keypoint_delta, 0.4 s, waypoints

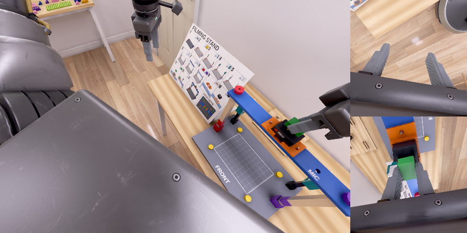R 290 301 157, -13 97 22, -87 0 -50, 25. L -78 322 461, 0 100 0, -23 0 -97, 64. Base. Camera 635, 0 86 51, 100 0 0

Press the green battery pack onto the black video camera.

R500511500478501488521501513 L500500500 B500500500
